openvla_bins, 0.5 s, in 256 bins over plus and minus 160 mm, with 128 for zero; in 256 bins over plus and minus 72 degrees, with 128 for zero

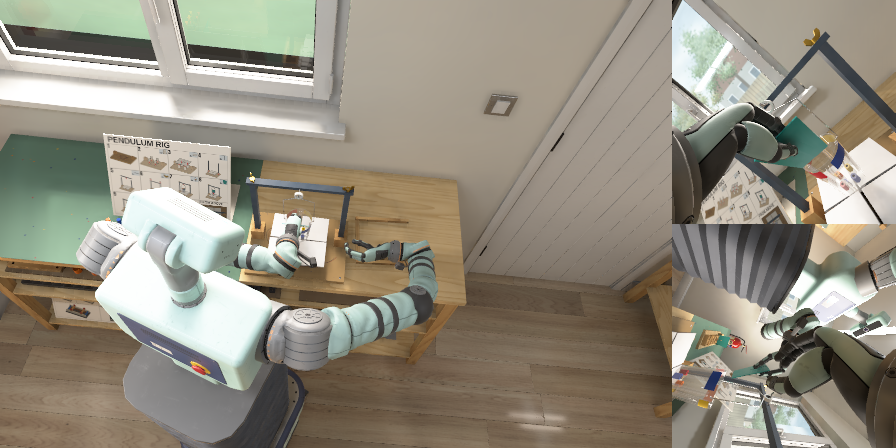R 46 62 1423, -76 -41 50, -64 37 -68, 22, tips 12 22 104, 20 56 105, 5 57 105. L -120 4 1441, -2 -1 100, -9 100 1, 0, tips 13 -33 105, 20 -45 105, 5 -45 105. Base. Camera 1486, 7 -53 -84

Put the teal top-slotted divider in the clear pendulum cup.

128 128 128 128 128 128 70 128 128 128 128 128 128 128 128 128 130 113 157 109 124 128 0 128 128 128 128 128 128 128 128 128 128 128 128
